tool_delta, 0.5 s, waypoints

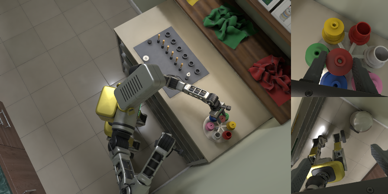R 98 1193 137, 0 100 0, -24 0 -97, 110. L 532 1528 373, 50 77 -40, -63 1 -78, 46. Base. Camera 1666, 1 95 32, 100 -1 0

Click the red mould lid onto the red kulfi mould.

R499500500500500500500 L540509533494501507487 B499500500
